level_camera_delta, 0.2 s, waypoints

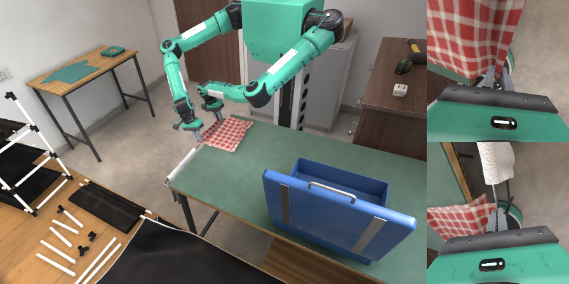R -174 875 1046, 27 95 -16, -81 31 50, 2. L -64 883 1222, 28 95 -15, -81 31 49, 16. Base. Camera 1610, -7 65 76, 99 11 0

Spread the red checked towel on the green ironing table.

R502506498500500500498 L500500498499500500499 B500500500
